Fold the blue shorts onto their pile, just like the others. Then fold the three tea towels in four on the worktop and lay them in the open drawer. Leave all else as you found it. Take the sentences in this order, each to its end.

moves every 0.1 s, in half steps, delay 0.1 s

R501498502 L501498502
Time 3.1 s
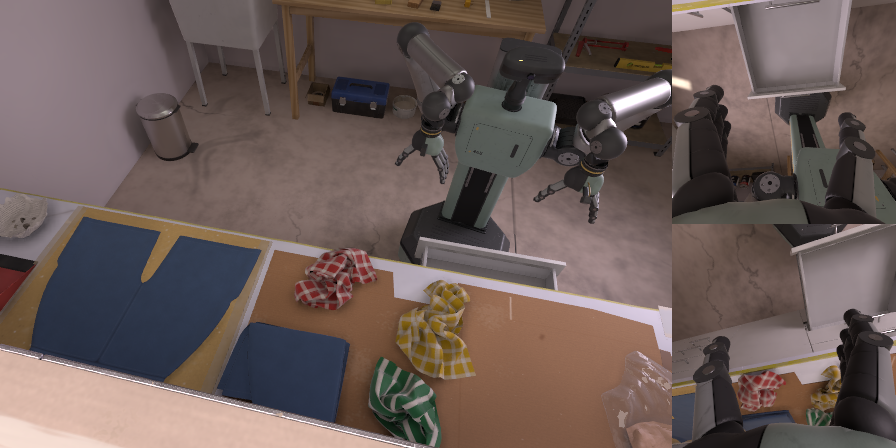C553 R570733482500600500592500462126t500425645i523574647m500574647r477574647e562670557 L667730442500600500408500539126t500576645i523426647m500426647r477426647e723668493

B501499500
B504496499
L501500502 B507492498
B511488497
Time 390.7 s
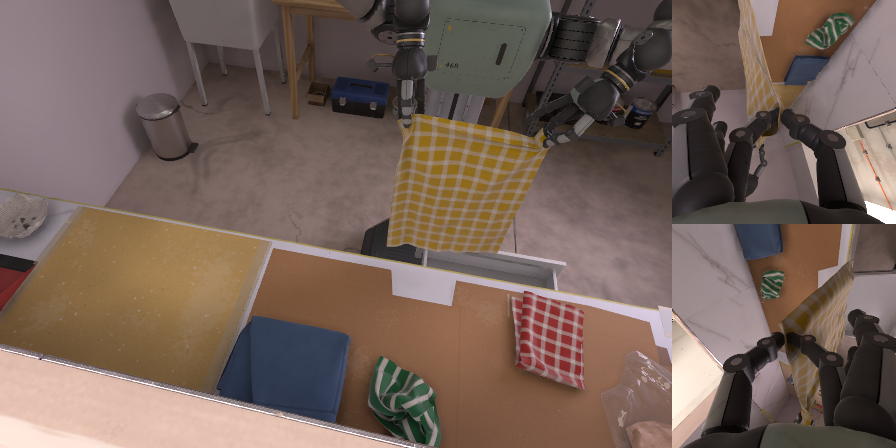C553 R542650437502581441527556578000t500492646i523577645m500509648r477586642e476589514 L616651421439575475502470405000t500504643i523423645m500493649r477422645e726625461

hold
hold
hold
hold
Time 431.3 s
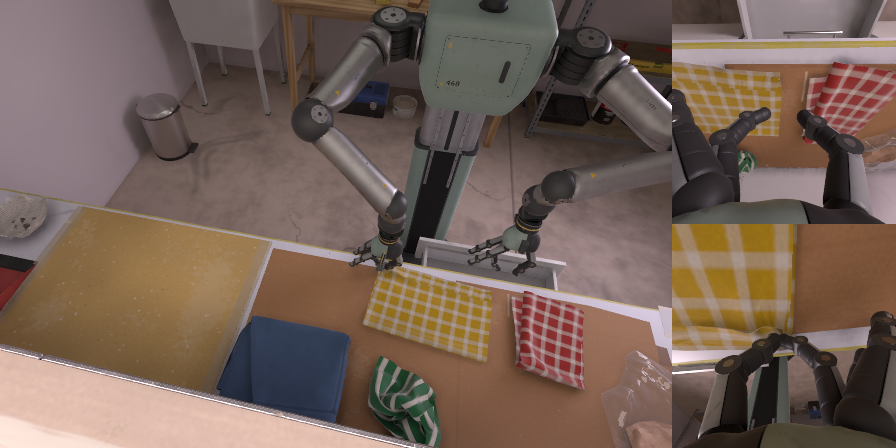C553 R540776418500600500403500525000t500489644i523594636m500500644r477592638e488657444 L622750401492597475595500470030t500525645i523397629m500477647r477398629e697658416

Ri500493504
Ri500493504
Ri500493504
Ri500493504
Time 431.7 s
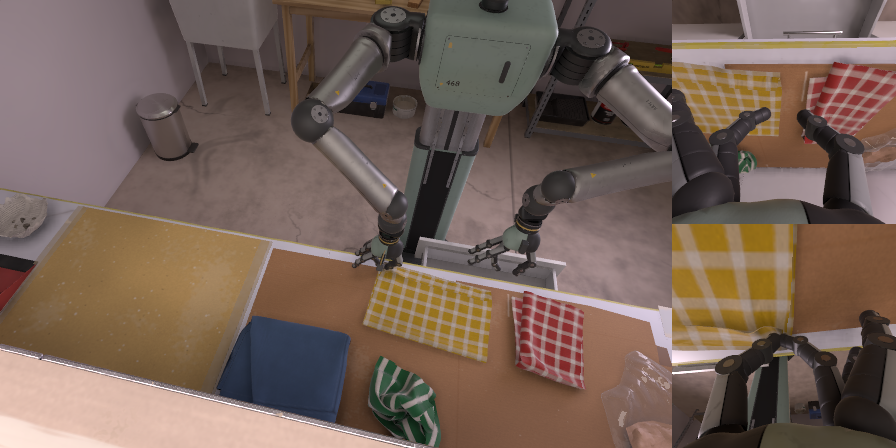C553 R540776418500600500403500525000t500489644i523586641m500500644r477587641e488657444 L622750401492597475595500470030t500525645i523397629m500477647r477398629e697658416

Ri500493503
hold
hold
hold
hold
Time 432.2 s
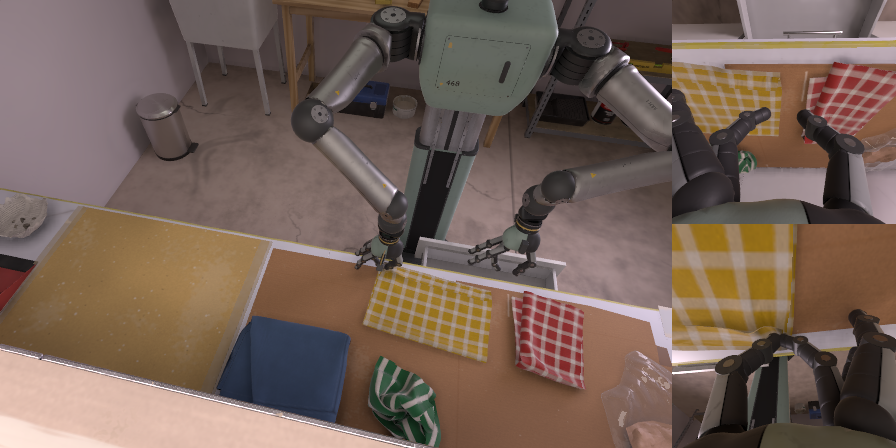C553 R540776418500600500403500525000t500489644i523577645m500500644r477587641e488657444 L622750401492597475595500470030t500525645i523397629m500477647r477398629e697658416

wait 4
R499502502
hold
R499500502
hold
hold
R499496502
R499490502
R501486504
R501484504
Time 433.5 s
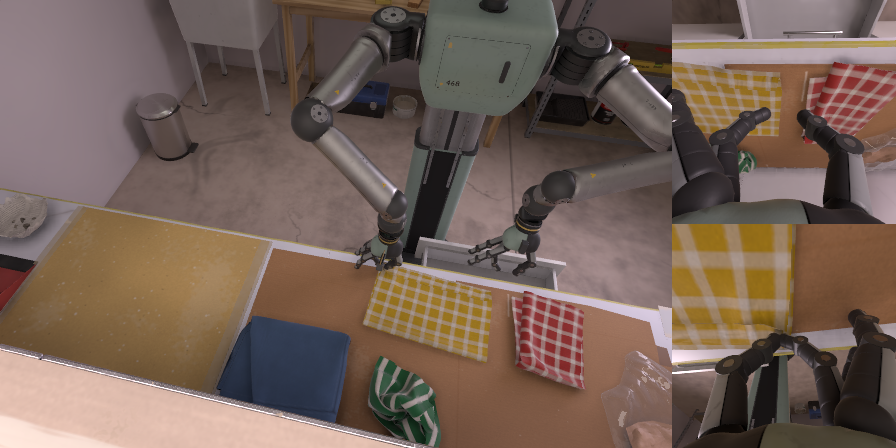C553 R540775418500600500403500525000t500489644i523577645m500500644r477587641e488656445 L622750401492597475595500470030t500525645i523397629m500477647r477398629e697658416

R501482502t500521489
R501482502
R499484502
R499488504
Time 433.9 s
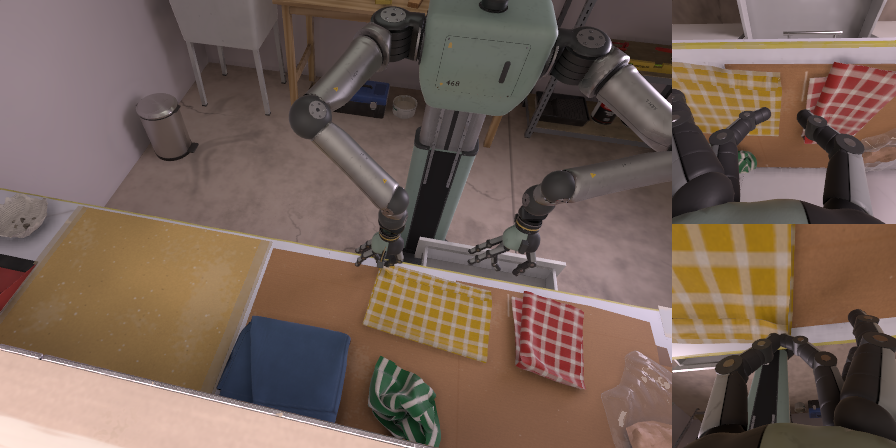C553 R540772419500600500403500525000t500489644i523577645m500500644r477587641e487654445 L622750401492597475595500470030t500525645i523397629m500477647r477398629e697658416

R501492504
R501496502t500518490i500497502m500475482r500499500
Rt500511494i500494503m500483489r500497502
Rt500505497i500493503m500493495r500496502
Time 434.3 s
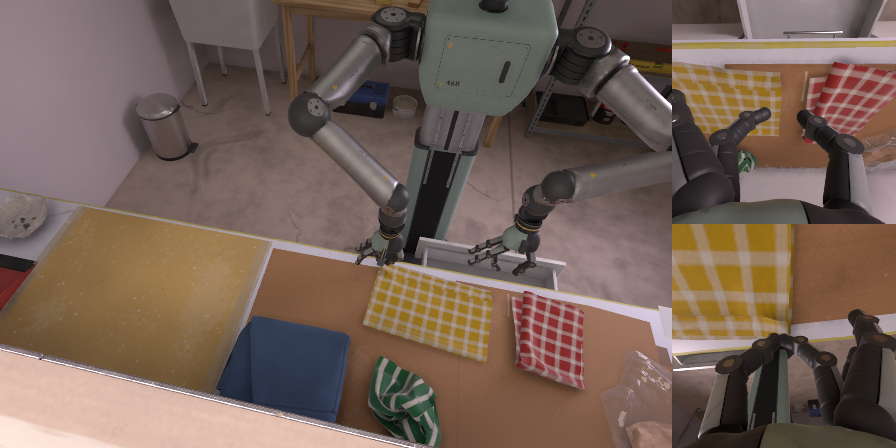C553 R540770419500600500403500525000t500489644i523576646m500500645r477585642e487653445 L622750401492597475595500470030t500525645i523397629m500477647r477398629e697658416

Rt500501498i500494502m500498498 Lm500501500
R499496498500504500500t500497499i500505498m500504500r500504497 L498498499500502500500t500499500
R498490492500508500500t500490500i500518492m500515502r500513491 L494498495500506500500
R497486488500510500500t500487502i500524487m500522503r500518487 L493498492502510499500
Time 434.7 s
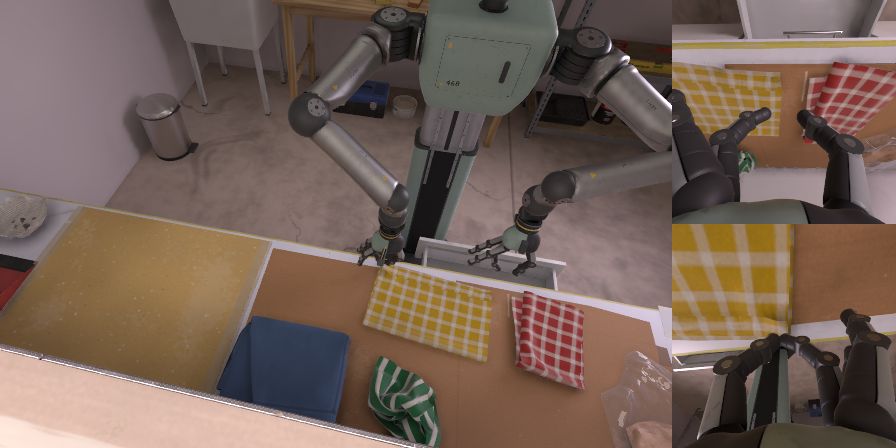C553 R540769418500600500404500527000t500486643i523574647m500503644r477584643e487653445 L621750400492597476595500469029t500524645i523397629m500478647r477398629e697658416

R496484487500514500500i500517490m500519502r500515489 L492498488504514499500
R494480481499518498500i500513491r500510492 L489498482503518497500
R495476476500522500500t500497500i500511492m500504500 L488498481503520497500
R492474473500524500500t500499500 L485498477504524499500
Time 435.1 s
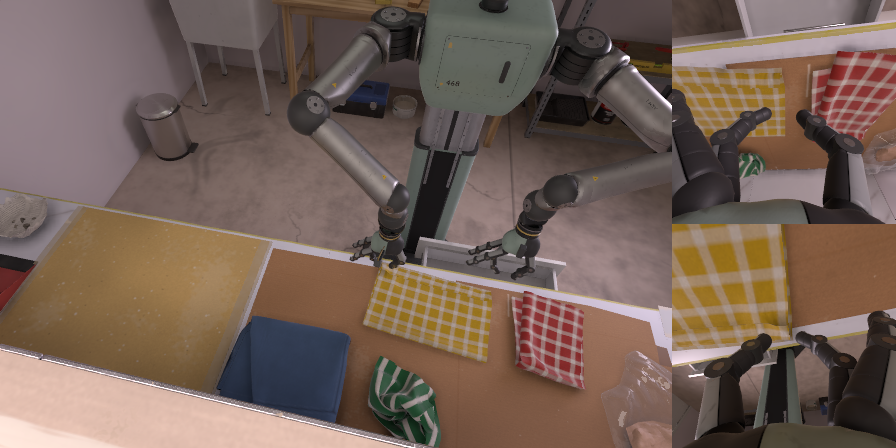C553 R539766415500600500407500536029t500476645i523595636m500523647r477601631e486652445 L620750398491597478592499460028t500524645i523397629m500478647r477398629e696657415

R493472471500526500500 L484498473506526498500
R493472469498528501500t500501500m500499500 L485500471505528496500e477488486
R493474469498530501500i500501499 L485500471505528496500
R492478467500530500500 L485498469506528498500
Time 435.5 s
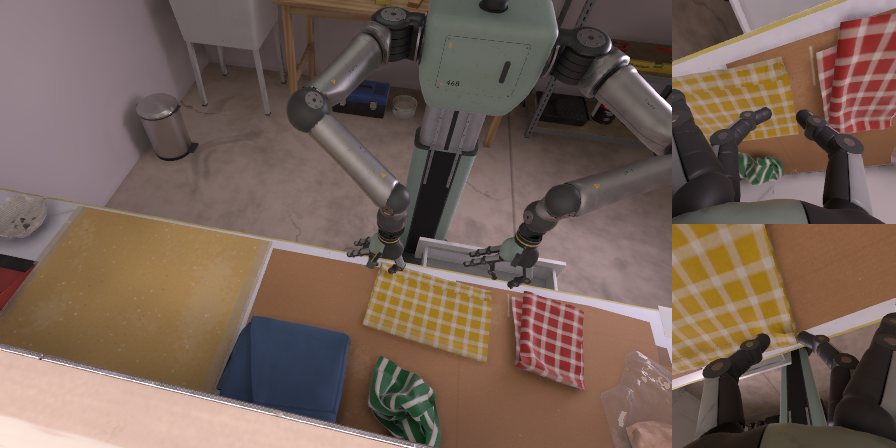C553 R537760407500600500417501556031t500475645i523602630m500523647r477603629e486649445 L616750391489598485580500440028t500524645i523397629m500478647r477398629e692655413

R493482469500530500500t500501500m500499500 L483500472506528498500
R493482469500530500500t500501500 L485500471505528496500
R492486471500528500500 L485500471505528496500
R493490469500530500500 L485500469505528496500
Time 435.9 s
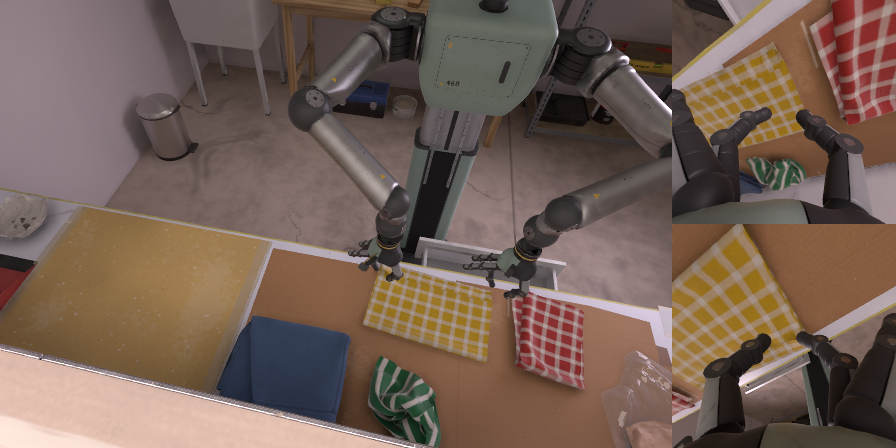C553 R536757401500600500430500572029t500476645i523603629m500522647r477603629e487648444 L613751385489599491568501426028t500524645i523397629m500478647r477398629e688655411

R493494469500530500500e519500486 L485500469505528496500
R492496471500528500500 L487500469505528496500
R493496471499528498500 L487500469506528498500
R493500471501530496500 L487500469504528499500
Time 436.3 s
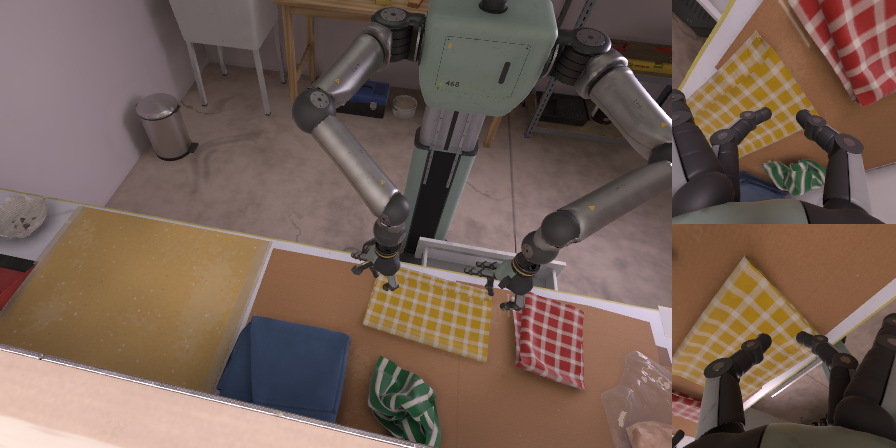C553 R534755393501600500450500587028t500476645i523603629m500522647r477603629e490649442 L609751377490600499548504412028t500524645i523397629m500478647r477398629e678653407

R493500471501530496500 L489502470500528500500
R493500471501528496500 L489504470499528502500
R496502472501528496500 L489506468497528505500
R496504472499528496500 L489508468496528507500
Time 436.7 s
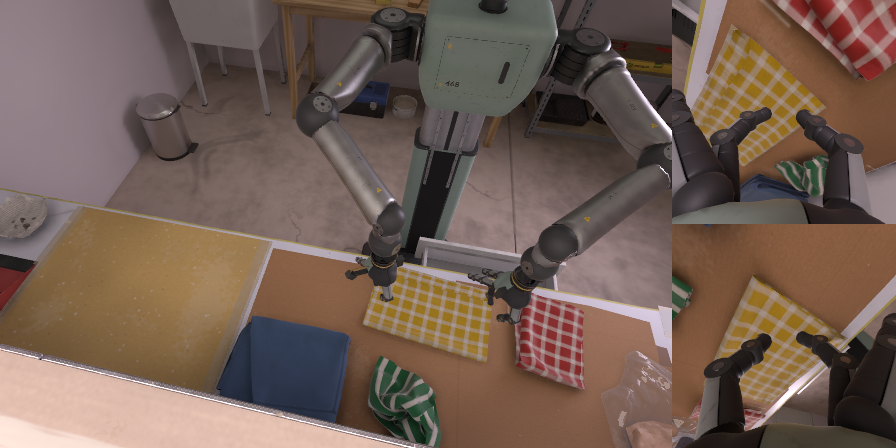C553 R533756386505600501471501596028t500476645i523603629m500522647r477603629e493651441 L606752369489599502528505404028t500524645i523397629m500478647r477398629e671653405

R496504472499528496500 L491512469495528506500
R496506472500530494500 L489516468495528506500
R498510471500530494500 L489516468498526507500
R496512472501528496500 L490518467498526507500
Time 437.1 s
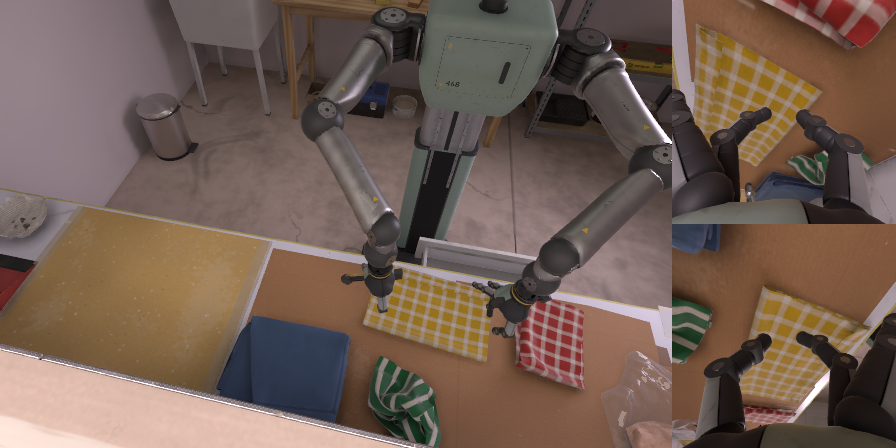C553 R532757380508600500490501599028t500476645i523603629m500522647r477603629e495654440 L604755363486599502509503400028t500524645i523397629m500478647r477398629e668653405

R496512472499528496500 L491518469495528506500
R499510475499524496500 L492518473495524506500
R498510480501522496500 L491516476497520505500
R500510485501518498500 L494514481497518503500
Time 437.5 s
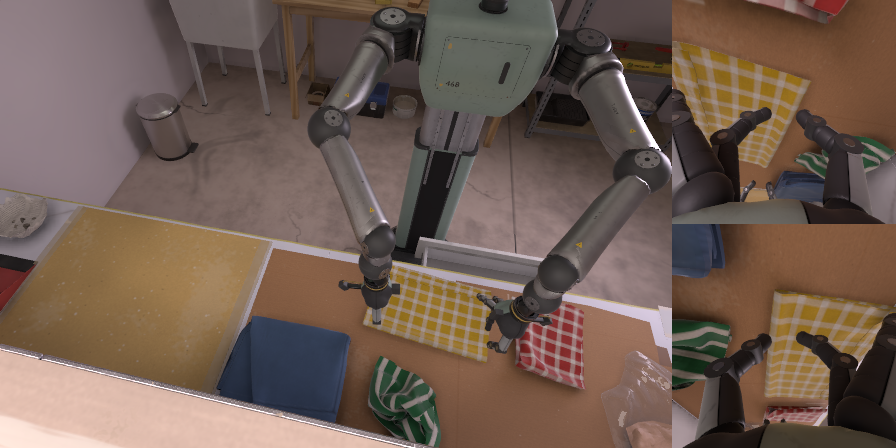C553 R531760372512599498513500599028t500476645i523603629m500522647r477603629e500658438 L602760354481598504487501401028t500524645i523397629m500478647r477398629e658656404

R499510488499514498500 L495510485497516503500
R499506490498512499500 L499506488499512502500
R501504496499510498500 L498504492499508502500
R500502500
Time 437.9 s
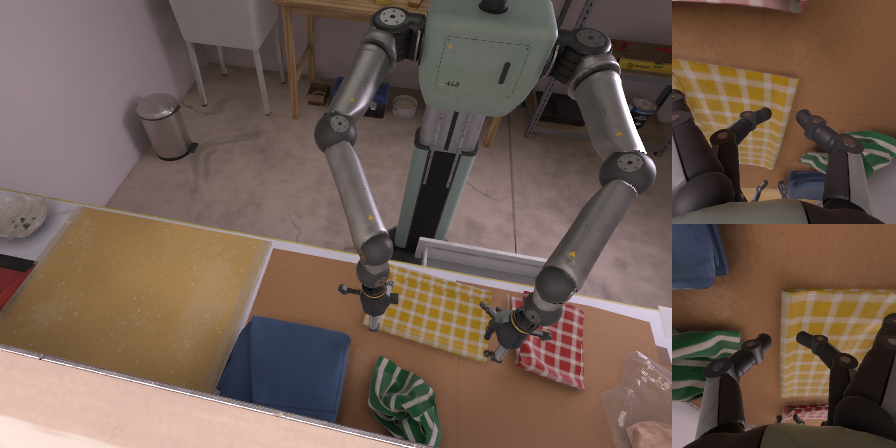C553 R531762369513599497524500597028t500476645i523603629m500522647r477603629e503660437 L600762350480598505476500403028t500524645i523397629m500478647r477398629e653658404

hold
hold
hold
hold
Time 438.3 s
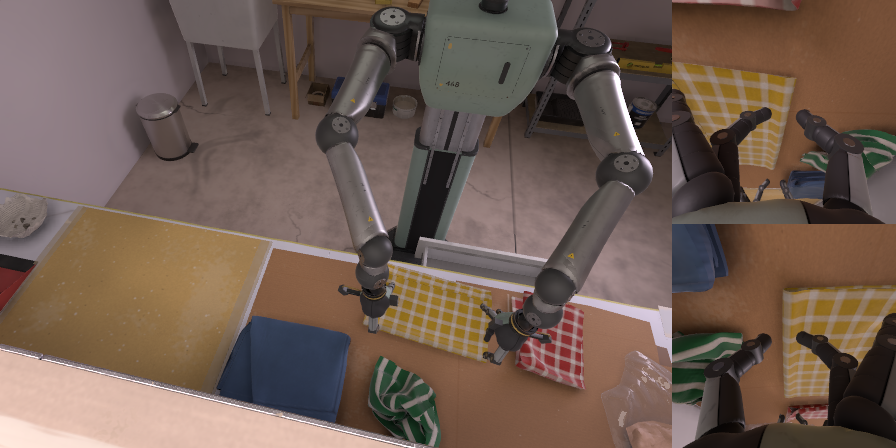C553 R531763369514599497525500597028t500476645i523603629m500522647r477603629e503661437 L600762350479598504475499403028t500524645i523397629m500478647r477398629e653658404

hold
R501496504
L502500506
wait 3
R498504513 L502504506500502500500
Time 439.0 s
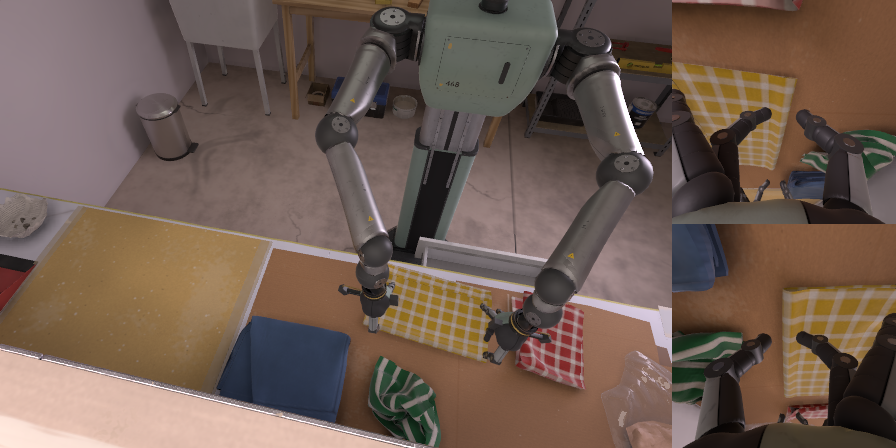C553 R531762369514599497525500597028t500476645i523603629m500522647r477603629e503660437 L600763350479598504475499403028t500524645i523397629m500478647r477398629e654658404

R495510520500502500500 L500512508500504500500
R493518527498506501500 L499522511500504500500
R493524527498506501500 L500526513500506500500
R493528525500506500500 L501528510500506500500
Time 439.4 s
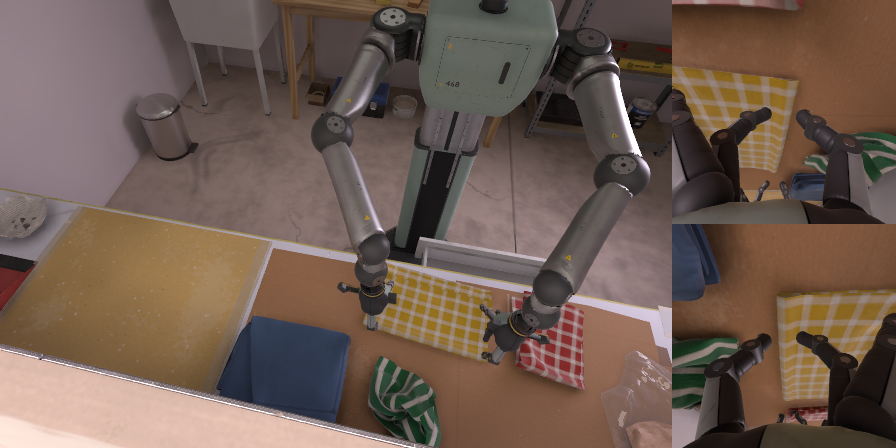C553 R530765372514599496527500596028t500476645i523603629m500522647r477603629e499662439 L600766351479598505473499404028t500524645i523397629m500478647r477398629e653660404

R495528520500506500500 L500528506500506500500
R499530511 L502530506
R502532506500502500500 L501528504
R501528504 L503524503500500500500
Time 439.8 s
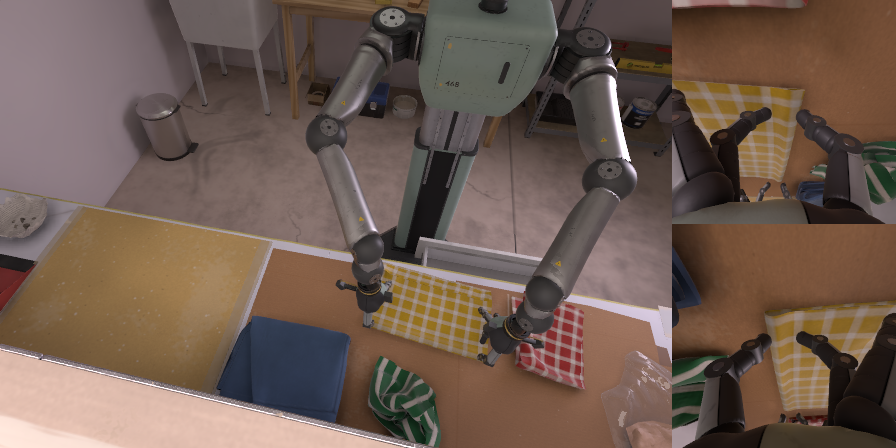C553 R529772375513599495531500595028t500476645i523603629m500522647r477603629e497666441 L600773352480598506469500405028t500524645i523397629m500478647r477398629e649664405

R501518502 L501516504
R501508504 L501506504
R501506504 L502504506
hold
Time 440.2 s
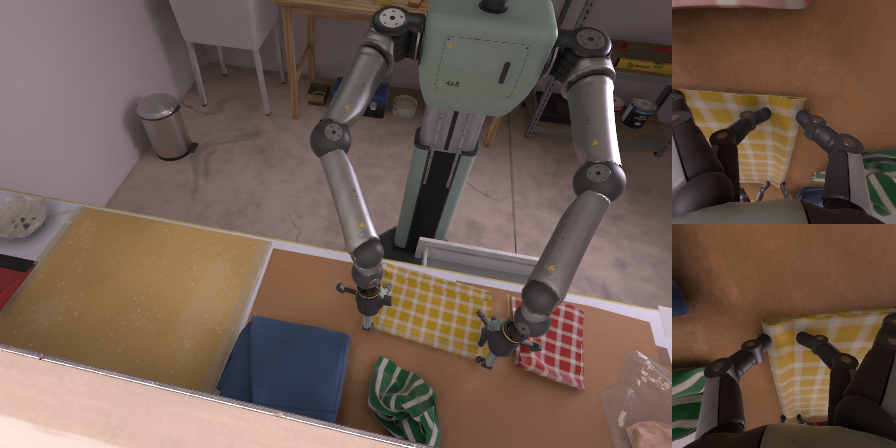C553 R529776376514599496531500595028t500476645i523603629m500521646r477603629e499668441 L600776352480598506469500405028t500524645i523397629m500478646r477398629e646667407

hold
Rm500501501
hold
Rt500501500m500500501 Lt500499500m500501501
Rt500504500m500497501 Lt500495500m500504500
hold
